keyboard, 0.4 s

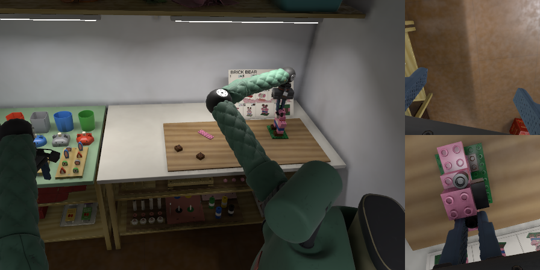R 489 916 1572, 0 100 0, -100 0 -9, 14. L -474 745 713, 0 100 0, -18 0 -98, 110. Base. Camera 1071, 3 58 81, 100 -6 0

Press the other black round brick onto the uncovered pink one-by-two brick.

R> d1 r3 w1 z15
